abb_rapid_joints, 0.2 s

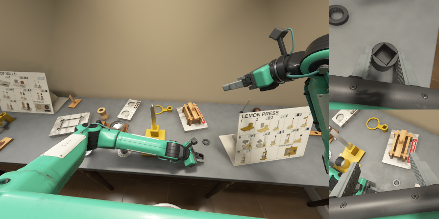R joints 55 46 -21 128 -105 95 20, 535 -211 447, 54 46 -70, 65 -76 -1, 80. L joints 55 18 -100 101 -150 29 29, 438 -164 26, 18 -76 -62, -97 -23 1, 36. Torso joints 730. Base. Camera 136 5 702, 69 6 -72, 9 -100 0
T_ROB_R: MoveAbsJ [54.9,45.9,-20.6,128.1,-104.6,95.5,19.6], vmax, fine, tool0;
T_ROB_R: g_MoveTo 80.0;
T_ROB_L: MoveAbsJ [55.3,18.1,-100.4,101.3,-150.0,28.8,29.3], vmax, fine, tool0;
T_ROB_L: g_MoveTo 36.3;
Set_torso [729.7];
Set_base [0.0,0.0,0.0];

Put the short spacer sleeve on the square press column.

T_ROB_R: MoveAbsJ [55.0,45.9,-20.6,128.1,-104.6,95.5,19.7], vmax, fine, tool0;
T_ROB_L: MoveAbsJ [57.0,21.0,-98.5,107.7,-149.2,32.9,29.8], vmax, fine, tool0;
T_ROB_L: g_MoveTo 0.2;
